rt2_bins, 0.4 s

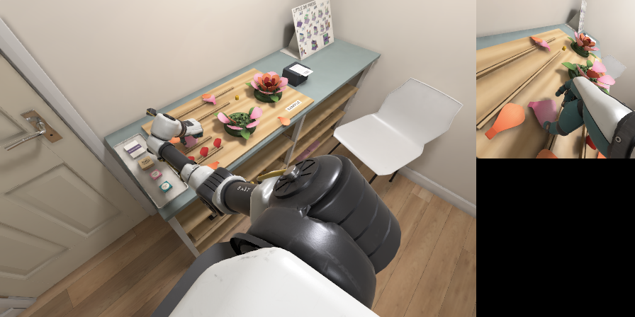R 563 -424 49, 17 -8 -98, -3 -100 7, 42, tips 15 8 124, 14 86 125, 6 44 74, -10 40 66, -21 39 59. Base. Head -53 53. Camera 37 -63 691, 36 -48 -80, -80 -60 0

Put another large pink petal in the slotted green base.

0 128 127 117 126 128 128 143 128 128 128 128 128 128 128 128 128 128 128 128 128 128 128 128 128 128 128 128
